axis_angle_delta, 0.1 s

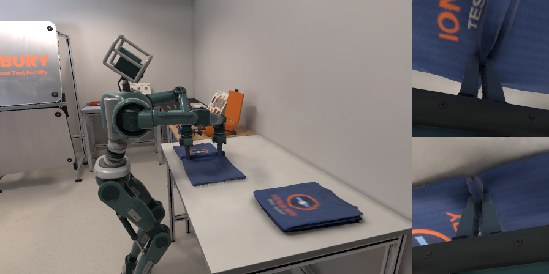R 534 -4 38, -1 0 -100, -1 -100 0, 7. L 338 -2 38, 1 0 -100, -1 -100 0, 7. Base. Camera 42 -1416 581, 27 92 -28, 96 -28 -1

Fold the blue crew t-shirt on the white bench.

right position: 0.0 0.0 1.2; rotation: 0.06 0.70 0.71 0.1; gripper: 0.4
left position: 0.0 0.0 1.2; gripper: 0.6
base: 0.0 0.0 0.0
